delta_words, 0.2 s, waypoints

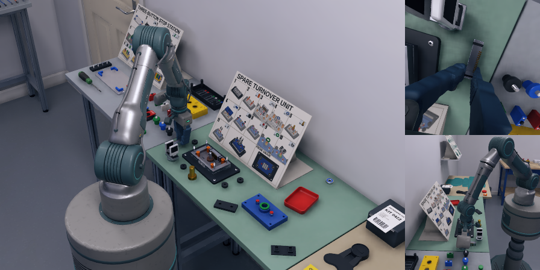R -119 1340 1841, 0 100 0, -57 1 82, 15. Base. Camera 2218, -1 58 81, 100 2 0

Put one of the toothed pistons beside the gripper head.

R right 0 cw 1 open 14 B499499500
